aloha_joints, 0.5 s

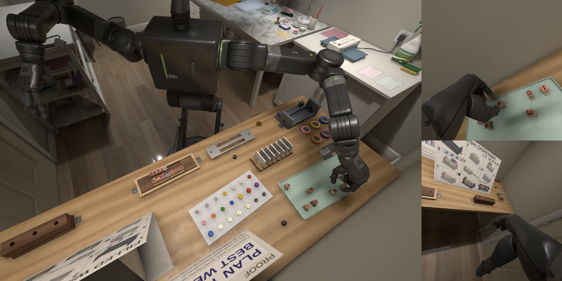R joints 56 114 -33 131 99 -64 29, 317 -398 242, 0 0 -100, 100 0 0, 96, tips 15 -12 123, 21 106 124, 4 106 125, -13 107 122, -28 104 102. L joints 122 99 -122 101 54 -64 58, 393 618 77, 3 2 -100, -70 -72 -3, 10, tips 16 -29 124, 15 -65 126, 6 -43 74, -10 -40 66, -22 -39 59. Torso joints 276. Base. Camera 721 218 694, -58 -9 -81, -15 99 0
[2.133, 1.720, -2.123, 1.763, 0.936, -1.119, 1.008, 0.10, 0.016, -0.029, 0.124, 0.015, -0.065, 0.126, 0.006, -0.043, 0.074, -0.010, -0.040, 0.066, -0.022, -0.039, 0.059, 0.981, 1.989, -0.580, 2.283, 1.722, -1.116, 0.498, 1.00, 0.015, -0.012, 0.123, 0.021, 0.106, 0.124, 0.004, 0.106, 0.125, -0.013, 0.107, 0.122, -0.028, 0.104, 0.102, 0.276, 0.000, 0.000, 0.000]

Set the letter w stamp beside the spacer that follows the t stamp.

[2.083, 1.708, -2.169, 1.723, 0.908, -1.019, 1.046, 0.10, 0.016, -0.029, 0.124, 0.015, -0.064, 0.126, 0.006, -0.043, 0.074, -0.010, -0.040, 0.066, -0.021, -0.039, 0.059, 0.982, 1.989, -0.580, 2.283, 1.722, -1.116, 0.498, 1.00, 0.015, -0.012, 0.123, 0.021, 0.106, 0.124, 0.004, 0.106, 0.125, -0.013, 0.107, 0.122, -0.028, 0.104, 0.102, 0.276, 0.000, 0.000, 0.000]
